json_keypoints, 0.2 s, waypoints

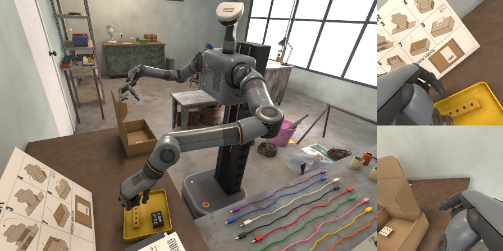R 553 -251 150, -11 76 -64, 99 13 0, 69, tips 16 -13 122, 29 101 125, 6 43 75, -13 40 67. L 651 448 79, 1 -1 -100, -100 -2 -1, 23, tips 17 -19 124, 26 -74 125, 6 -44 75, -13 -40 67. Base. Camera 687 891 614, -38 -78 -49, -91 41 4
{"right": {"points": [565.9, -341.9, 227.3, 509.0, -256.9, 150.4, 597.3, -244.9, 150.0], "thumb": [16.5, -13.2, 121.7], "index": [28.6, 101.4, 125.0], "middle": [5.6, 43.4, 75.1], "ring": [-13.1, 40.3, 67.2]}, "left": {"points": [649.9, 448.3, 198.9, 629.6, 447.3, 78.7, 673.1, 448.0, 79.2], "thumb": [16.7, -18.5, 123.6], "index": [25.9, -73.5, 124.9], "middle": [5.6, -43.5, 74.8], "ring": [-13.1, -40.4, 66.8]}, "base": [0.0, 0.0, 0.000]}

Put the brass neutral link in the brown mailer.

{"right": {"points": [566.7, -342.2, 226.6, 509.7, -257.1, 149.8, 598.0, -245.2, 149.3], "thumb": [16.6, -13.3, 121.8], "index": [29.2, 105.5, 123.3], "middle": [5.6, 43.5, 75.4], "ring": [-13.3, 40.2, 66.6]}, "left": {"points": [650.1, 448.3, 175.7, 632.5, 447.4, 55.5, 670.5, 448.0, 56.0], "thumb": [17.7, -22.5, 122.6], "index": [25.9, -69.5, 123.9], "middle": [5.6, -43.6, 74.1], "ring": [-13.2, -39.7, 66.7]}, "base": [-0.1, 0.0, 0.000]}
